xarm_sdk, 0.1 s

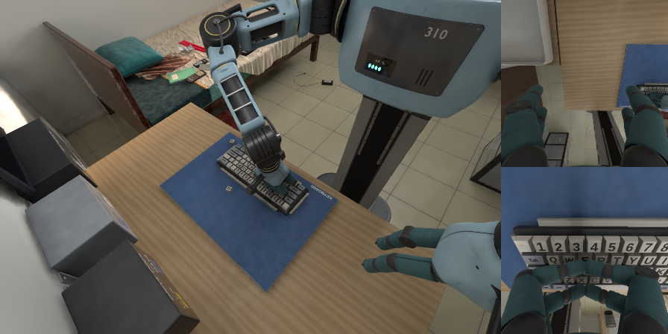R 385 -130 31, -24 0 -97, 1 -100 0, 0, tips 19 -5 107, 19 7 107, -19 6 109, -19 -5 109. L 523 212 296, 0 0 -100, 0 -100 0, 112, tips 19 66 131, 19 -66 131, -19 -66 131, -19 66 131. Base. Camera 682 110 606, -40 -47 -79, -68 73 -9
right.set_servo_cartesian([385.3, -129.9, 30.7, -179.8, 14.1, 0.7])
right.set_gripper_position(0)
right.move_thumb(18.5, -5.1, 106.9)
right.move_index(18.6, 6.9, 106.7)
right.move_middle(-18.6, 5.9, 109.3)
right.move_ring(-18.6, -5.4, 109.3)
left.set_servo_cartesian([522.8, 212.2, 295.7, 180.0, 0.1, 0.0])
left.set_gripper_position(850)
left.move_thumb(18.6, 66.1, 131.0)
left.move_index(18.6, -66.1, 131.0)
left.move_middle(-18.6, -66.1, 131.0)
left.move_ring(-18.6, 66.1, 131.0)
base.move(0.0, 0.0, 0.0)

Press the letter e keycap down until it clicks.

right.set_servo_cartesian([389.8, -136.4, 43.9, -179.4, 15.3, 1.3])
right.move_thumb(18.5, -6.1, 106.9)
right.move_index(18.6, 7.9, 106.7)
right.move_middle(-18.6, 6.9, 109.3)
right.move_ring(-18.6, -6.4, 109.3)
left.set_servo_cartesian([524.7, 211.8, 295.4, 180.0, 0.2, 0.0])
